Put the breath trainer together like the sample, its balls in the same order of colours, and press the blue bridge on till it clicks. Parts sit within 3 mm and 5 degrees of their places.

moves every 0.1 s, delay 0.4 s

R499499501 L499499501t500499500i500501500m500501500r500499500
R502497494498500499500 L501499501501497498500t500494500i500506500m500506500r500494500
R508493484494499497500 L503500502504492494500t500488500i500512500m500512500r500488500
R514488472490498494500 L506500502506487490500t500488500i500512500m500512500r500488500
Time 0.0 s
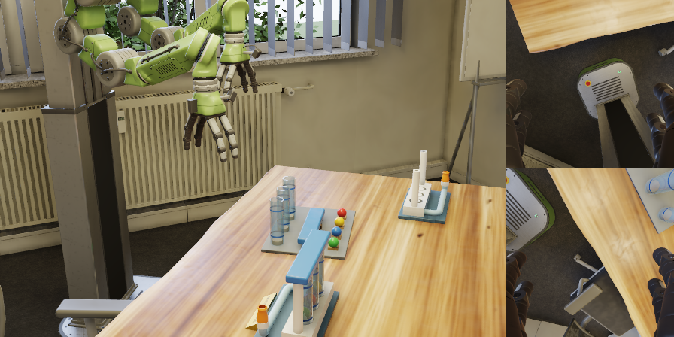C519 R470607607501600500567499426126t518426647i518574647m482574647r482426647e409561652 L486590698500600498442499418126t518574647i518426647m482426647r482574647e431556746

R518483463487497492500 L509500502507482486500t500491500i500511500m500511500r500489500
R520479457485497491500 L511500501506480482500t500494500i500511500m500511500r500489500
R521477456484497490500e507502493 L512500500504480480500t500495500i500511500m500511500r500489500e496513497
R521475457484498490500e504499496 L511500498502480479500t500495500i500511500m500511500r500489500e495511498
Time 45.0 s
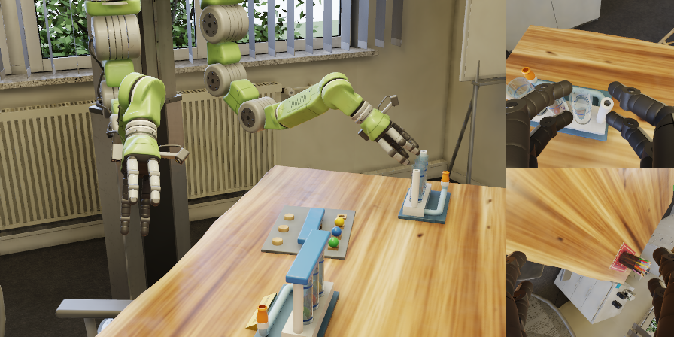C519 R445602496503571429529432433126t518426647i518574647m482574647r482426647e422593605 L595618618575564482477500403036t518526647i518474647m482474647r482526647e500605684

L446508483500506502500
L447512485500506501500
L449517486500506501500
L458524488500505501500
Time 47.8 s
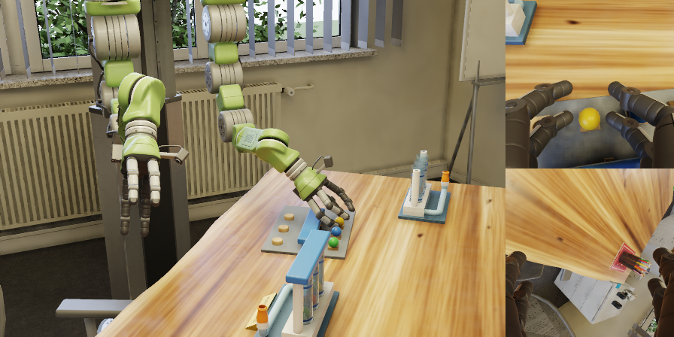C519 R445602496504571429529432433126t518426647i518574647m482574647r482426647e422593605 L553650598569566471461500408036t518526647i518474647m482474647r482526647e485614690

Lt500495500i500505500r500495500
Lt500495500i500505500m500505500r500495500
Lt500495500i500505500m500505500r500495500
Lt500499500i500501500m500501500r500499500
Lt500496498i500506498m500506498r500493498
Lt500493497i500510496m500510496r500489496
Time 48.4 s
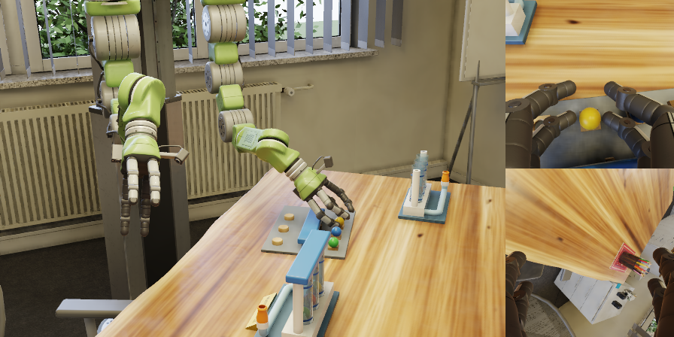C519 R445602496504571429529432433126t518426647i518574647m482574647r482426647e422593605 L553650598569566471461500408026t518521647i518479647m482479647r482521647e485614690

Lt500491497i500513495m500513495r500486495
Lt500494498i500509497
Lm500512496
hold
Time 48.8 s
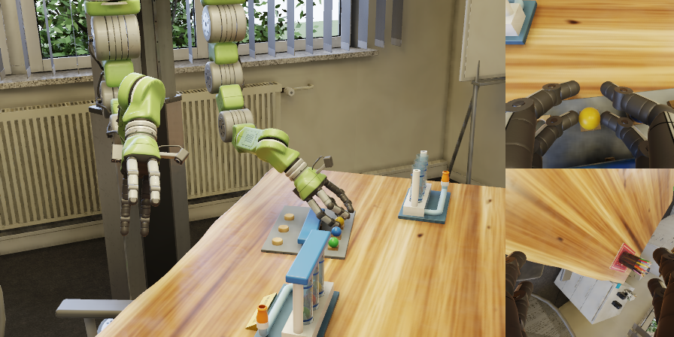C519 R445602496504571429529432433126t518426647i518574647m482574647r482426647e422593605 L553650598569566471461500408015t518516645i518485645m482481646r482519646e485614690

L500498501t500507503i500490504m500502501r500498500
L500489501
L501478502t500506503i500491504m500503501r500497501
L507468504m500504500
L516463508500499500500m500505500r500496500
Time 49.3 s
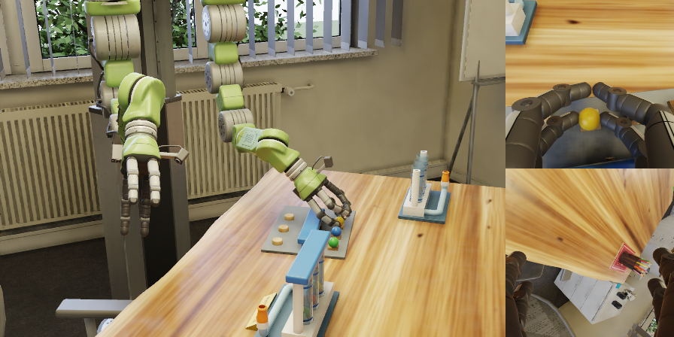C519 R445602496504571429529432433126t518426647i518574647m482574647r482426647e422593605 L553650598569566471461500408000t518510643i518494642m482482646r482518646e485614690

L528465514500497499500m500505499r500495499
L538472519500496499500
L544476521500496499500m500506498r500494498
L545477522500495499500
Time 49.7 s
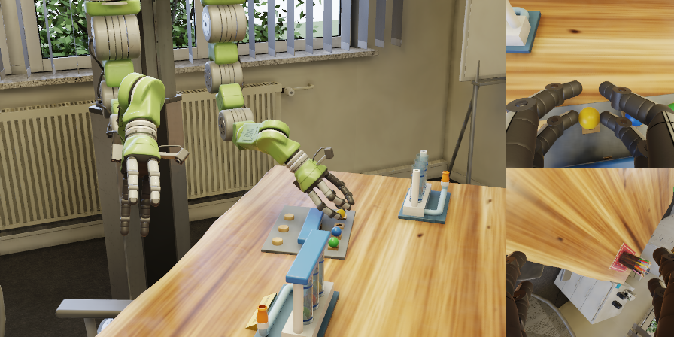C519 R445602496504571429529432433126t518426647i518574647m482574647r482426647e422593605 L555641599569566471461499408017t518517647i518484647m482481648r482519648e486611689

L545478522499495498500m500506498r500493498
L545477522499495498500m500507497r500493497
L545478522500496498500
L545477522500496498500m500507497r500492497
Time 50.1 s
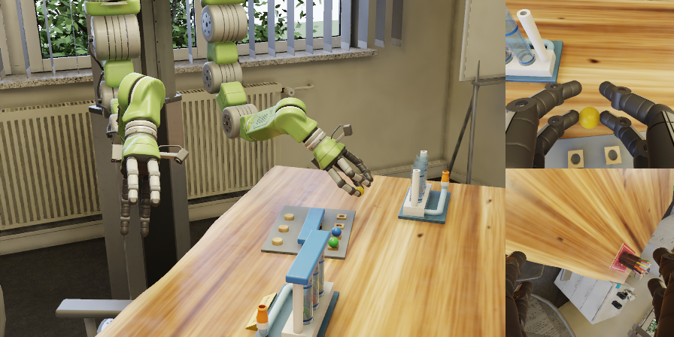C519 R445602496504571429529432433126t518426647i518574647m482574647r482426647e422593605 L570630606571566474466500406017t518517647i518484647m482481648r482519648e491609687

L544478522500496499500m500507497
L542480521499496499500m500508497r500492497
L535490518499496499500
L526503514500497499500m500509497r500491497
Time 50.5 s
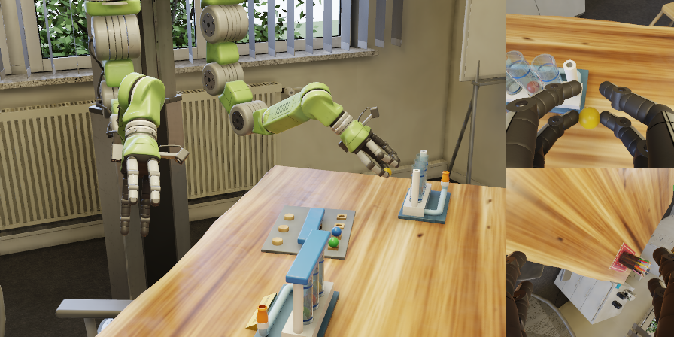C519 R445602496504571429529432433126t518426647i518574647m482574647r482426647e422593605 L589621615574564478471500404017t518517647i518484647m482482647r482519647e499606685

L514512508
L505513504
L500509502r500490497
Lm500510496
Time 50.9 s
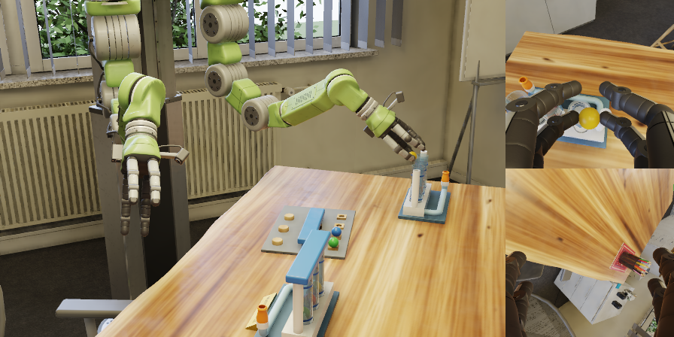C519 R446602496504571429529432433126t518426647i518574647m482574647r482426647e422593605 L606615622575563482477500403017t518517647i518484647m482482647r482518647e506602683

hold
Lr500489497
Lm500511496r500489496
Lt500502500i500498500m500509497r500490497
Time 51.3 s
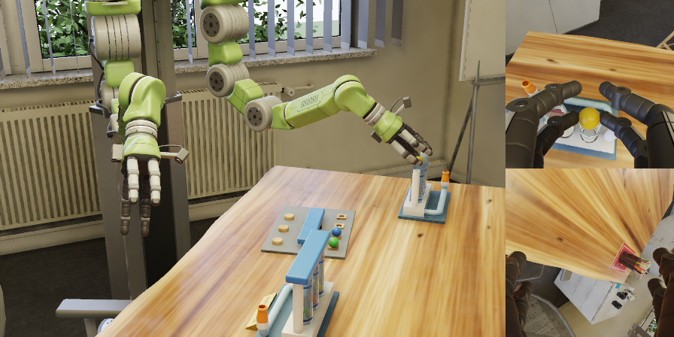C519 R445602496504571429529432433126t518426647i518574647m482574647r482426647e422593605 L608619624576563482477500403017t518517647i518484647m482482647r482518647e506604684

Lt500507500i500492500m500503497r500497497
Lt500509500i500490500m500499498r500500497
Li500492500m500498498r500502497
Lm500497499r500502498
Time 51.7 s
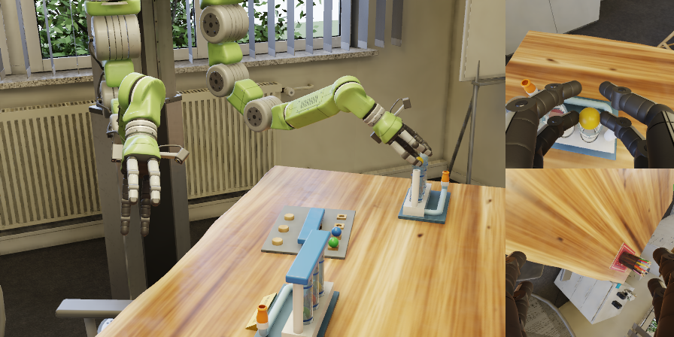C519 R446602496504571429529432433126t518426647i518574647m482574647r482426647e422593605 L608619623576563482477500403018t518517647i518483647m482482646r482518647e506604684

Lm500497500r500503500
Lm500496501r500505501
L498492499m500496502r500505502
L494484496m500496502r500504502
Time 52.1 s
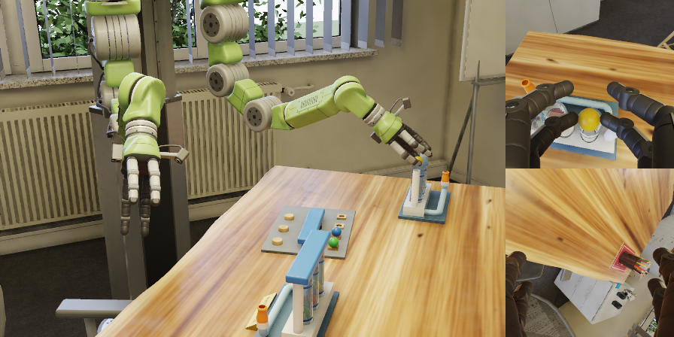C519 R445602496504570429529432433126t518426647i518574647m482574647r482426647e422593605 L608619623576563482477500403035t518525647i518475647m482480645r482520644e506604684

L484487488
L472499479500499500500
L463508472500498500500
L458511468
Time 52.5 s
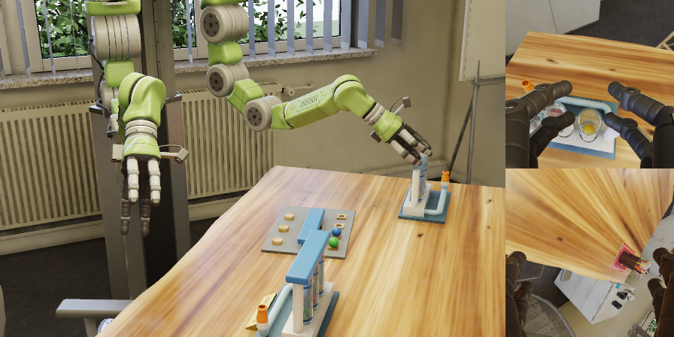C519 R446602496504570429529432433126t518426647i518574647m482574647r482426647e422593605 L608618623576563482477500403036t518526647i518474647m482476646r482524645e506603684

L457512466500498500500
L457513466
L458512467500499501500
L458513467500499501500
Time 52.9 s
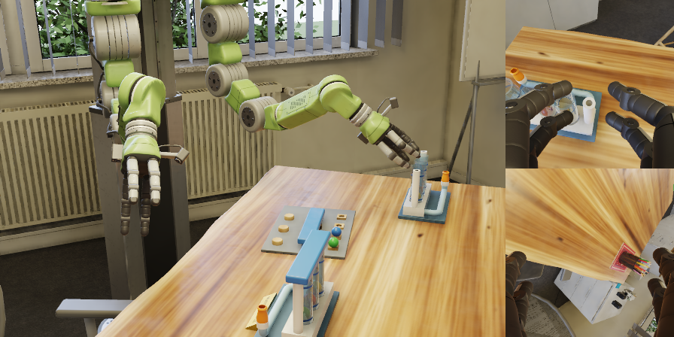C519 R445602496503570429529432433126t518426647i518574647m482574647r482426647e422593605 L596618614576563484479500402036t518526647i518474647m482474647r482526646e503603681

L458512467500498501500
L458512467
L458512467499499501500
L457513467499499501500
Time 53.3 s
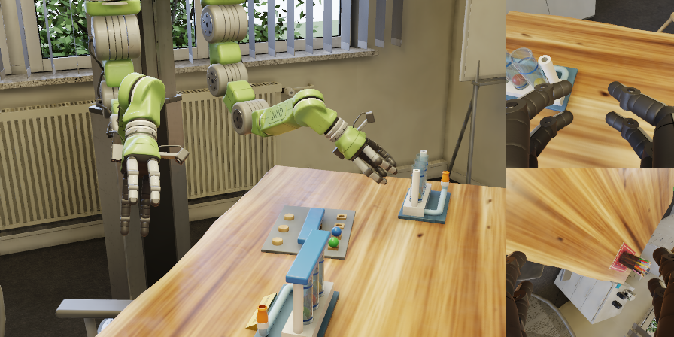C519 R445602496503571429529432433126t518426647i518574647m482574647r482426647e422593605 L578623600576563486481500402036t518526647i518474647m482474647r482526646e496604676

L458512468500498500500
L459512468
L464514471500499501500
L472517476
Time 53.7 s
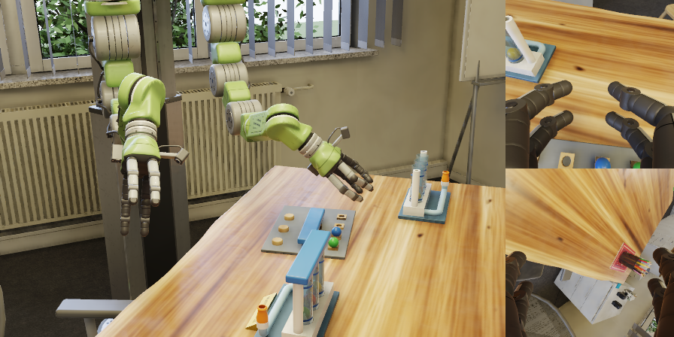C519 R445602496503571429529432433126t518426647i518574647m482574647r482426647e422593605 L558629584576564487484500401036t518526647i518474647m482474647r482526646e490601666

L484518486
L496518494
L501513499
hold
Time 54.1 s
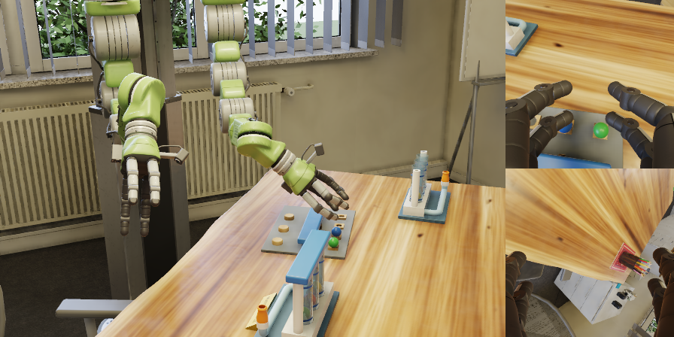C519 R445602496504571429529432433126t518426647i518574647m482574647r482426647e422593605 L545634573576564490486501401036t518526647i518474647m482474647r482526646e486598658

hold
hold
L502506501
L504514501
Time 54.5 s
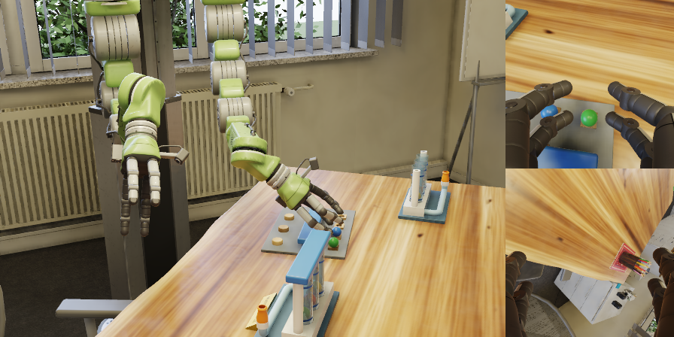C519 R446602496504571429529432433126t518426647i518574647m482574647r482426647e422593605 L543641570576564489486500401036t518526647i518474647m482474647r482526646e485596654

L505518501
L505516501
L504514502
L502510501
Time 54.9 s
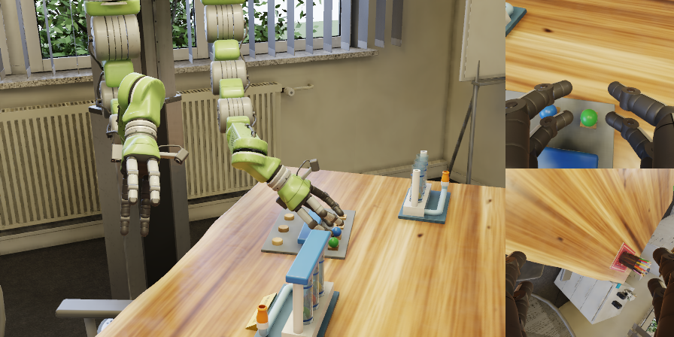C519 R445602496504571429529432433126t518426647i518574647m482574647r482426647e422593605 L543644570576564489486500401036t518526647i518474647m482474647r482526646e485597653

L501506501
hold
hold
hold
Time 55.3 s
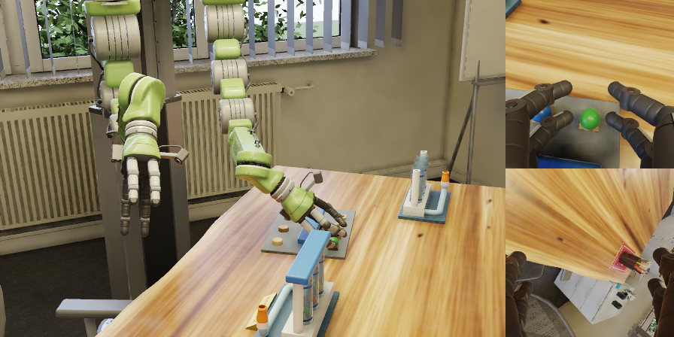C519 R445602496504571429529432433126t518426647i518574647m482574647r482426647e422593605 L545649570576564489486500401036t518526647i518474647m482474647r482526646e486597653

Lt500494500i500505500m500505500r500495500
hold
Li500505500m500505500
Lt500495500i500505500m500506500r500495500
Lt500496500i500505500m500505500r500495500
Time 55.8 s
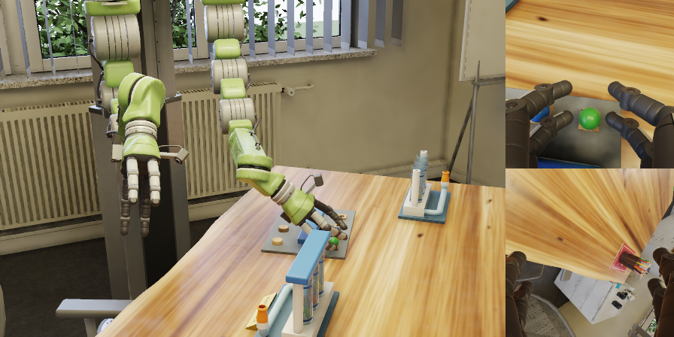C519 R445602496504571429529432433126t518426647i518574647m482574647r482426647e422593605 L545650570576564489486500401035t518525647i518474647m482475647r482525646e486597652

Lt500499500i500502500m500502500r500499500
Lt500497498i500506498m500506498r500494498
Lt500499500i500502500m500503500r500496500
L500493502t500499500i500501500m500503499
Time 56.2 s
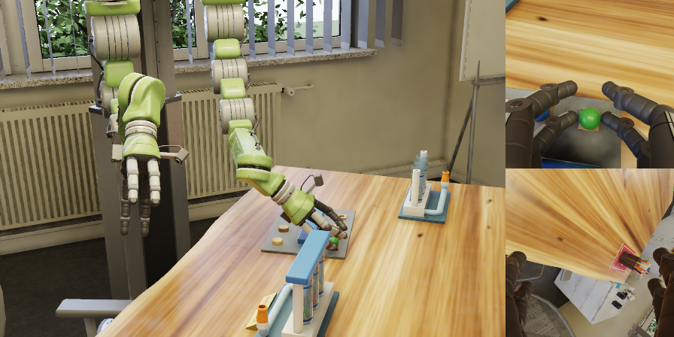C519 R445602496504571429529432433126t518426647i518574647m482574647r482426647e422593605 L545650570576564489486500401021t518518647i518481647m482481647r482520647e486597652

L500482502r500496500
L504471506m500504499r500495499
L512464513
L521467525m500505499r500494498
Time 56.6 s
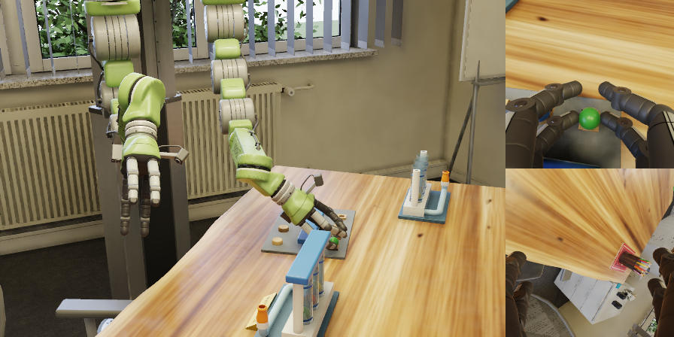C519 R445602496504571429529432433126t518426647i518574647m482574647r482426647e422593605 L545650570576564489486500401016t518516646i518484646m482481647r482519647e486597652

L530475534
L537482541500499499500m500506498r500494498
L539485543r500494498
L538485542m500507498r500493498
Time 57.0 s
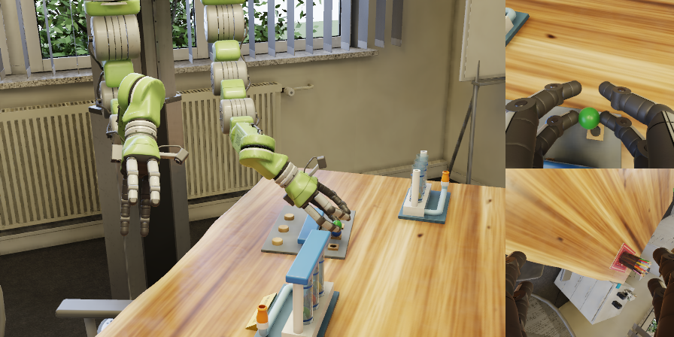C519 R445602496504571429529432433126t518426647i518574647m482574647r482426647e422593605 L549637574576564489485500401017t518516646i518484646m482481647r482519647e488598658

L538485542m500507498
L538485542m500508498
L538486543r500492498
L538486542
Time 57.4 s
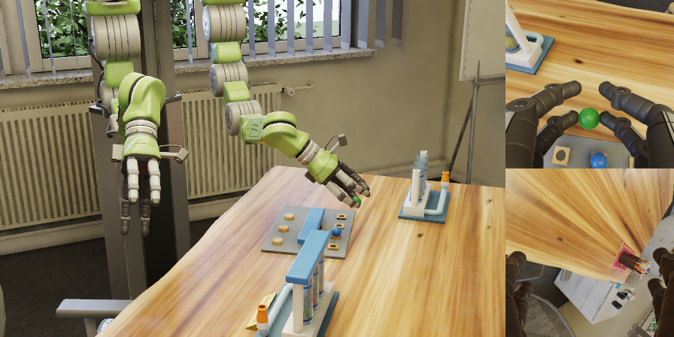C519 R446602496504571429529432433126t518426647i518574647m482574647r482426647e422593605 L565631591576564489486500401017t518516646i518484646m482481647r482518647e492603670

L539485542m500509497
L539485543r500491497
L538486542
L538486542m500510497
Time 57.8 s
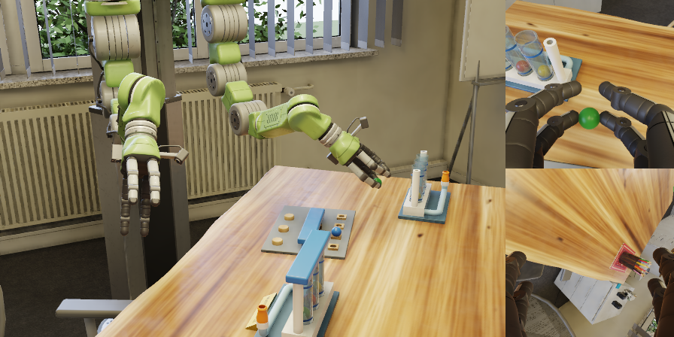C519 R445602496504571429529432433126t518426647i518574647m482574647r482426647e422593605 L581625608576564489486500401017t518516646i518484646m482481647r482518647e495605679

L538485542r500490497
L537486542500500499500r500490496
L537485542m500511496
L533491538r500489496
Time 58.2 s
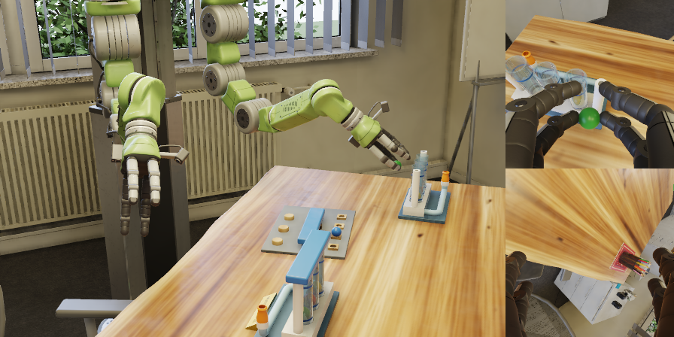C519 R445602496504571429529432433126t518426647i518574647m482574647r482426647e422593605 L597619624576564489486500401017t518516646i518484646m482482647r482518647e500605685

L527501531
L518511521m500512496
L508515510
L501513503r500488496
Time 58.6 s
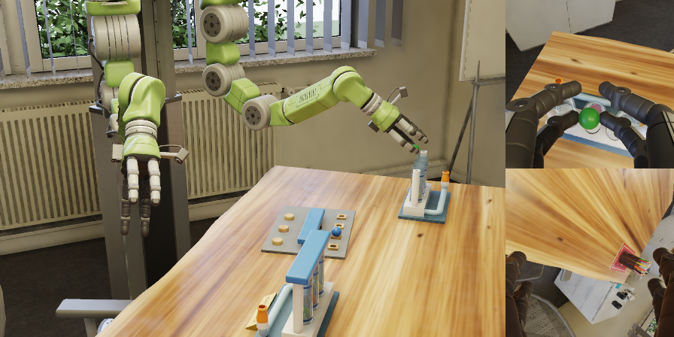C519 R445602496504570429529432433126t518426647i518574647m482574647r482426647e422593605 L612614641577563489486500401017t518516646i518484646m482482647r482518647e506603689

L499507501
Lm500513496
hold
Lm500513495r500487495
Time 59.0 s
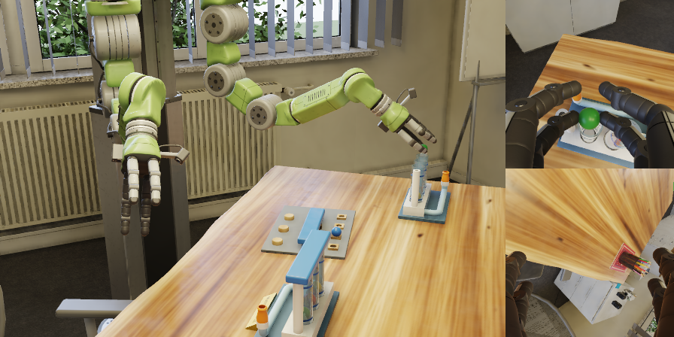C519 R446602496504570429529432433126t518426647i518574647m482574647r482426647e422593605 L617619646577563489486500401017t518516646i518484646m482482647r482518647e507604691

Lt500506500i500494500m500507496r500493496
Lt500512500i500488500m500500497r500500497
Lt500516500i500484500m500492497r500508497
Lt500513500i500486500m500489498r500512498
Lm500487499r500514499
Lm500489502r500511502
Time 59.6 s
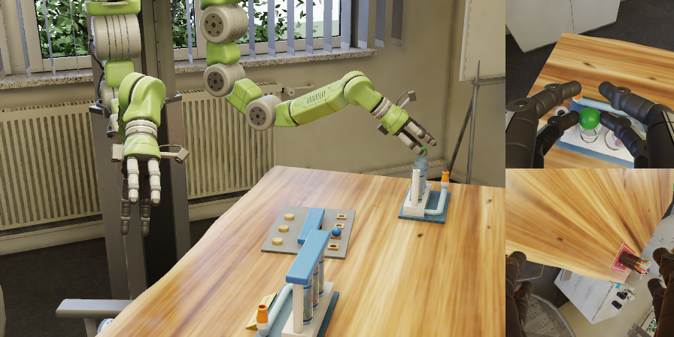C519 R446602496504570429529432433126t518426647i518574647m482574647r482426647e422593605 L617620646577563489486500401018t518517646i518483647m482482647r482518647e507605692

hold
Lr500503502
L498494500499499500500m500499501
L496486498r500500501
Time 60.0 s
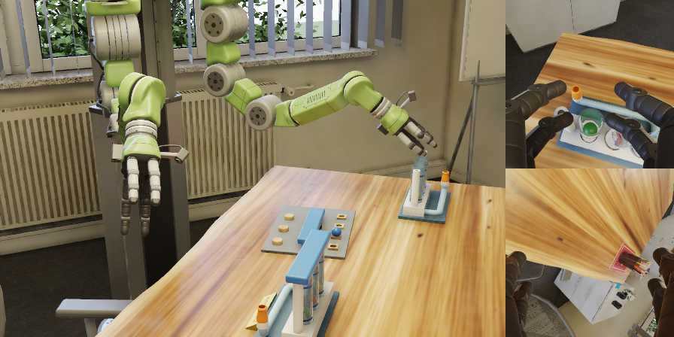C519 R446602496504570429529432433126t518426647i518574647m482574647r482426647e422593605 L617620646577563489486500401051t518534647i518466647m482471644r482530644e507605692

L489484494498496502500
L480492488497491506500
L472502482495486508500
L468506479494484509500
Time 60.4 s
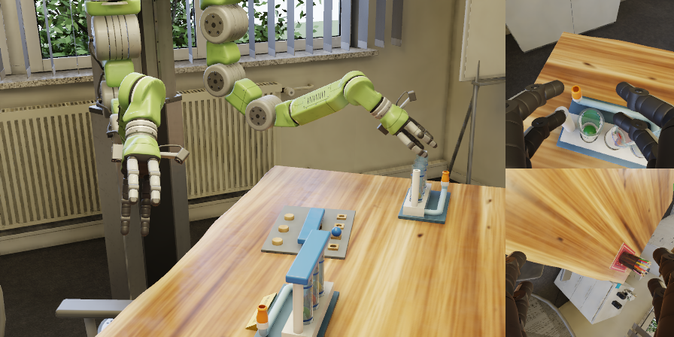C519 R446602496504570429529432433126t518426647i518574647m482574647r482426647e422593605 L617619646577563489486500401053t518534647i518466647m482466646r482535646e507605691

L466508478493484510500
L465508478493484510500
L465507478494484510500
L465508478494484510500
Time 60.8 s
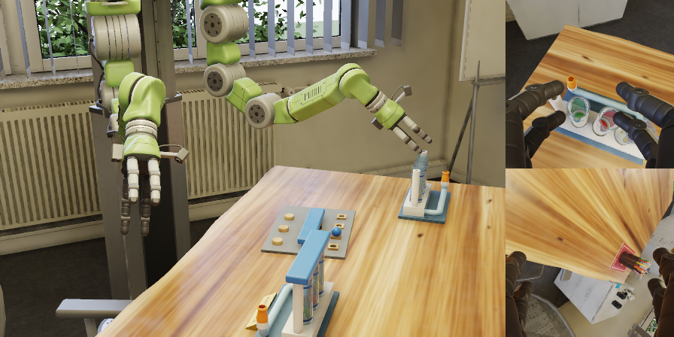C519 R445602496503570429529431433126t518426647i518574647m482574647r482426647e422593605 L610616641574568495498495400053t518534647i518465647m482466646r482535647e507602688

L466508478493484510500
L466508478493484511500
L466508478493484511500
L466508479494484510500
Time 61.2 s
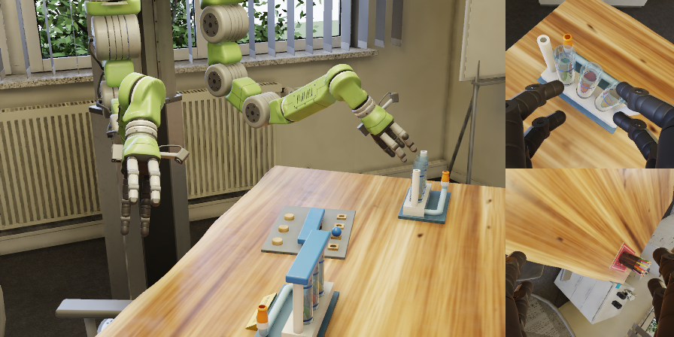C519 R445602496503570429529432433126t518426647i518574647m482574647r482426647e422593605 L595620632564577504522487403053t518534647i518465647m482466646r482535647e505600682

L466508479494484510500
L466508479493484510500
L466508479493484510500
L466508479493484510500
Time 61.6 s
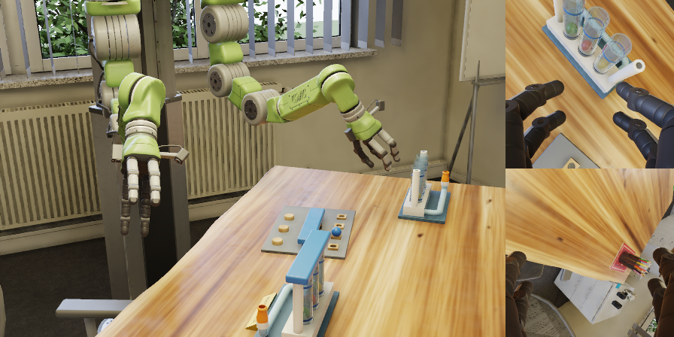C519 R445602496503571429529432433126t518426647i518574647m482574647r482426647e422593605 L581623623551586509545483412053t518534647i518465647m482466646r482535647e505596675

L466508480493484511500
L466508480493484511500
L466507480493484510500
L466508479493484510500
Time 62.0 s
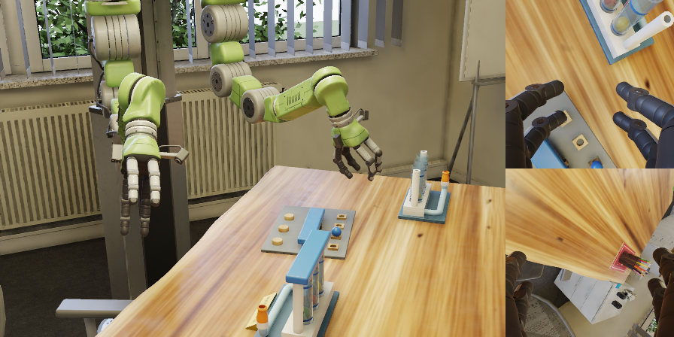C519 R445602496504571429529432433126t518426647i518574647m482574647r482426647e422593605 L565628613534593512569484429053t518534647i518465647m482466646r482535647e504593668

L467508480493484510500
L466508480493484510500
L469510482494486509500
L475512486494488508500
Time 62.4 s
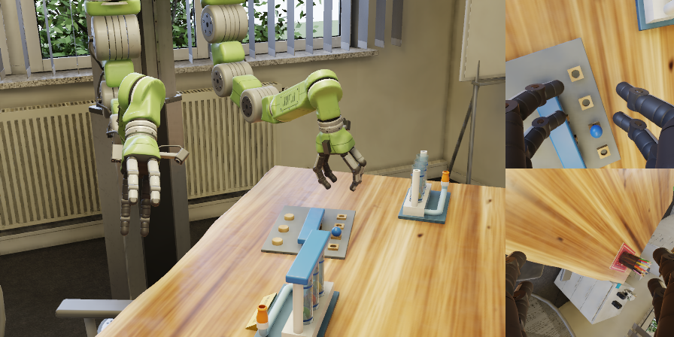C519 R445602496504571429529432433126t518426647i518574647m482574647r482426647e422593605 L552631605520598509583488446053t518534647i518465647m482466646r482535647e503592664

L483515491496491506500
L491518496
L496515499499499501500
L499508500
